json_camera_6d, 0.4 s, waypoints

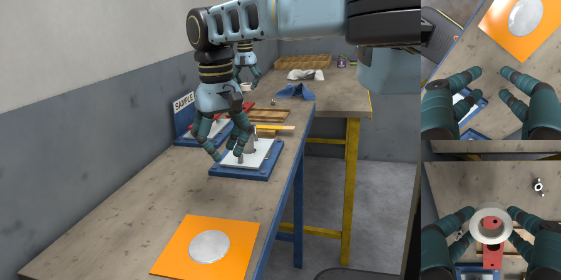R 146 -220 1284, 9 92 38, 92 6 -38, 41, tips 19 -29 130, 19 29 131, -19 29 131, -19 -28 130. L 25 17 611, 10 92 37, -94 21 -26, 23, tips 19 20 131, 19 -20 131, -19 -20 131, -19 20 131. Base. Camera 378, -10 -92 -37
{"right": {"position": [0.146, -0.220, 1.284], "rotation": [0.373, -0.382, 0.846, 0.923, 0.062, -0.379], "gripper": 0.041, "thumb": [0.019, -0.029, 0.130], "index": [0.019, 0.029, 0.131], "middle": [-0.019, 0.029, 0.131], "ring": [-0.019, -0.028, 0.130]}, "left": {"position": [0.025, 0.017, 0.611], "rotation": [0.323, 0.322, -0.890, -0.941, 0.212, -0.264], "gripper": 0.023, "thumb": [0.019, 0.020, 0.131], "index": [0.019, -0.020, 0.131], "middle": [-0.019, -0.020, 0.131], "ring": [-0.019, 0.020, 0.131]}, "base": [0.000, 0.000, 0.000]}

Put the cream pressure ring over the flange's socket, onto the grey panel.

{"right": {"position": [0.126, -0.201, 1.126], "rotation": [0.373, -0.380, 0.847, 0.923, 0.056, -0.381], "gripper": 0.026, "thumb": [0.019, -0.016, 0.128], "index": [0.019, 0.011, 0.126], "middle": [-0.019, 0.011, 0.126], "ring": [-0.019, -0.011, 0.126]}, "left": {"position": [0.025, 0.017, 0.611], "rotation": [0.323, 0.323, -0.890, -0.941, 0.212, -0.264], "gripper": 0.024, "thumb": [0.019, 0.020, 0.131], "index": [0.019, -0.020, 0.131], "middle": [-0.019, -0.020, 0.131], "ring": [-0.019, 0.020, 0.131]}, "base": [0.000, 0.000, 0.000]}
